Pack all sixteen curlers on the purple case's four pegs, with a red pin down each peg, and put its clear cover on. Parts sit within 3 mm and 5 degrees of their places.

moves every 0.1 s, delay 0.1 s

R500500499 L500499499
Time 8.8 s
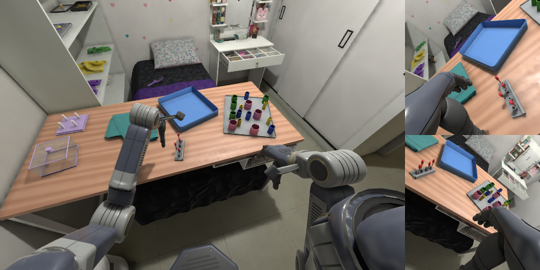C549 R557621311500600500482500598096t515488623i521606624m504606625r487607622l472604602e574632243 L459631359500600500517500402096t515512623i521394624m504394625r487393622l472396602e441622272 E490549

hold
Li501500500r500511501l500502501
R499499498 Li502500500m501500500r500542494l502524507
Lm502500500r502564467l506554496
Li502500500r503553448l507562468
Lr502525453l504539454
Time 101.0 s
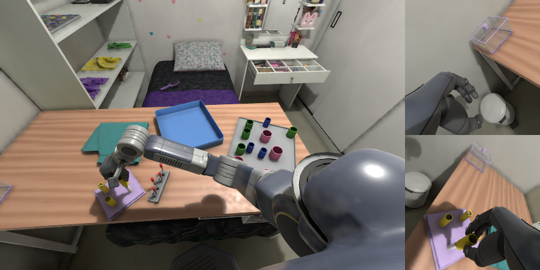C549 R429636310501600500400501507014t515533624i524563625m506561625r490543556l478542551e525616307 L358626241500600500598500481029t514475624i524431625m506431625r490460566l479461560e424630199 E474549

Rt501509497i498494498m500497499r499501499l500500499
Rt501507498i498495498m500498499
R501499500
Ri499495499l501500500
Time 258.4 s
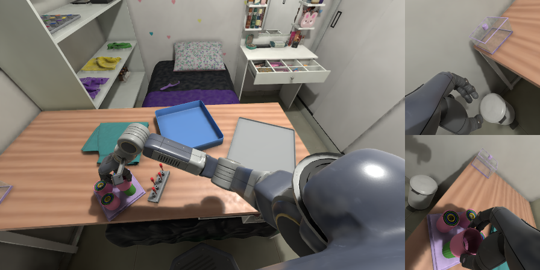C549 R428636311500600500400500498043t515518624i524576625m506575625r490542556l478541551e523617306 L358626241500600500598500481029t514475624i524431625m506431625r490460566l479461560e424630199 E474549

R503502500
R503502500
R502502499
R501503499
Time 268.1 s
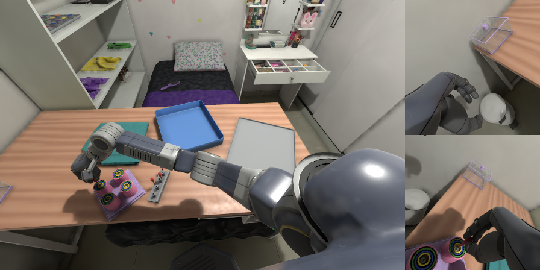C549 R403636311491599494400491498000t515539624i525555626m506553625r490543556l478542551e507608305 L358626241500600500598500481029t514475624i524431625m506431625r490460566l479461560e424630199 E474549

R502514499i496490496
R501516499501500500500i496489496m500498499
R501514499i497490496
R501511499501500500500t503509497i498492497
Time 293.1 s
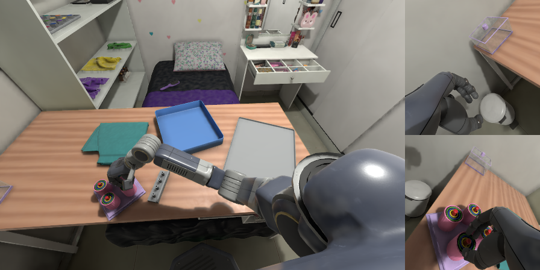C549 R428645311492599494401492507023t515528625i524566625m506566626r490542563l478540557e529624298 L357626241500600500598500481029t514475624i524431625m506431625r490460566l479461560e424630199 E474549

R501489500t500496500i500504500m500504500
R501484499501499499500t500488500i500512500m500512500r500499501l501500501
R500483499502497497500t500482500i500518500m500518500r500499501
R499489499503495496500
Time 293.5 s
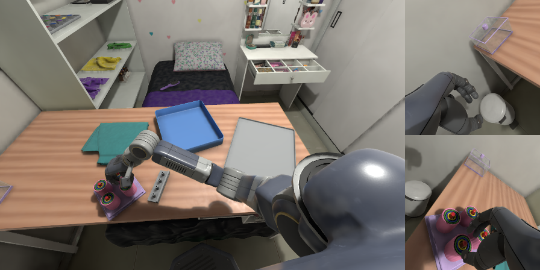C549 R428640311493600495400493505037t515521625i524573625m506573626r490541565l479539559e528623300 L357626241500600500598500481029t514475624i524431625m506431625r490460566l479461560e424630199 E474549

R499497499504494495500r500500501
R500502499504496496500r500500501
R500504500502498497500
hold
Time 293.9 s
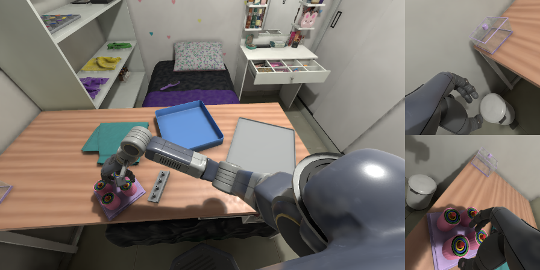C549 R428639311499600500400499499060t515510625i524584625m506585626r490540566l479539559e524619303 L358626241500600500598500481029t514475624i524431625m506431625r490460566l479461560e424630199 E474549

R501500499500499500500
hold
hold
R501506500
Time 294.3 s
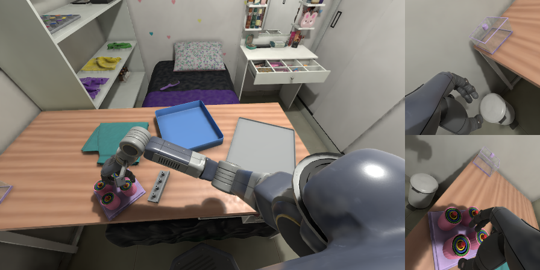C549 R428640311500600500400500497060t515509625i524585625m506585626r490540566l479539559e524619304 L358626241500600500598500481029t514475624i524431625m506431625r490460566l479461560e424630199 E474549

R501513500
R501520499
R501522499
R501520499
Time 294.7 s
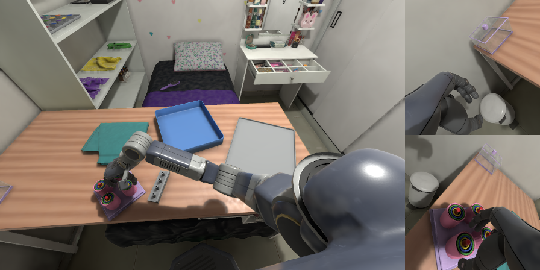C549 R427646311500600500400500498060t515509625i524585625m506585626r490540566l479539559e525620302 L358626241500600500598500481029t514475624i524431625m506431625r490460566l479461560e424630199 E474549

R501515499
R501507499
R501502500
hold
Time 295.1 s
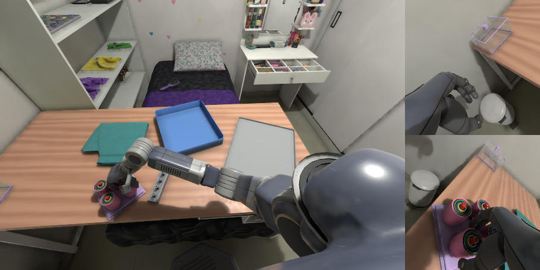C549 R427652311500600500400500497060t515509625i524585625m506585626r490540566l479539559e526622300 L358626241500600500598500481029t514475624i524431625m506431625r490460566l479461560e424630199 E474549

hold
Rt500505500i500495500m500496500
Rt500506500i500492500m500492500
Ri500497500m500497499r500500499
Rt500502500i500498500m500497500r500499500
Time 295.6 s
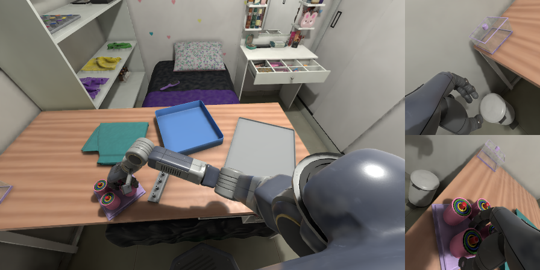C549 R427652311500600500400500498053t515513625i524581625m506581626r490540566l479539559e526622300 L358626241500600500598500481029t514475624i524431625m506431625r490460566l479461560e424630199 E474549

Rt500504500i500495500m500495500r500499500
Ri500495500m500495500r500500501
Rt500504500i500495500m500495500
Rt500502500i499500500m500499500r500501500
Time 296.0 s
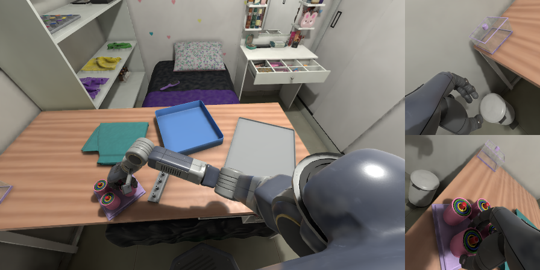C549 R427652311500600500400500498045t515516625i524576625m506576625r490540566l479539559e526622300 L358626241500600500598500481029t514475624i524431625m506431625r490460566l479461560e424630199 E474549

Rt500507499i499498500m500498499r500500498l500500499
Rt501512498i499496499m500496498r500500497l500500497
Ri500495499r500500497
Rt501512498i500493499m500494499r500500497
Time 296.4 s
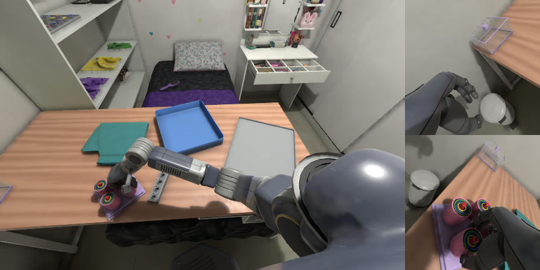C549 R427652311500600500400500498044t515517624i523576625m506575625r490540565l479540558e526622300 L358626241500600500598500481029t514475624i524431625m506431625r490460566l479461560e424630199 E474549

Rr500500497l501501498
Rr500500497l501501498
Ri499493499r500500497l501501498
Rr500500497l500500498
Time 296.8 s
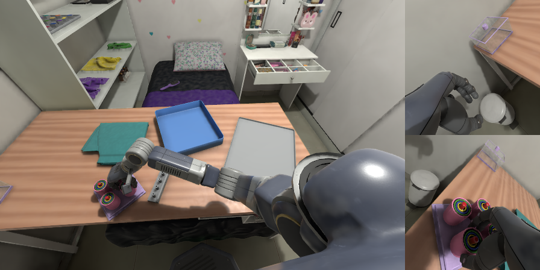C549 R427652311500600500400500498043t515518624i524576625m506575625r490540561l479540555e526622300 L358626241500600500598500481029t514475624i524431625m506431625r490460566l479461560e424630199 E474549

hold
R502499499r500501497l500500498
hold
R503499498
R503498498r499501499l500501499
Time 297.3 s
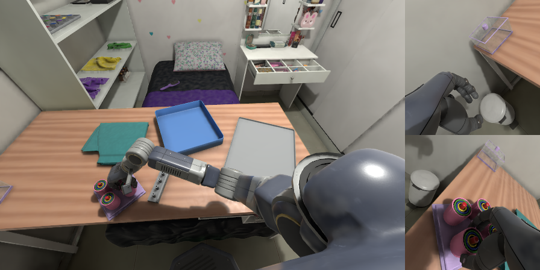C549 R427652311500600500400500498043t515518624i524576625m506575625r491541557l479541552e526622300 L358626241500600500598500481029t514475624i524431625m506431625r490460566l479461560e424630199 E474549

R503499498
R503499498
R502499499r500502499
hold
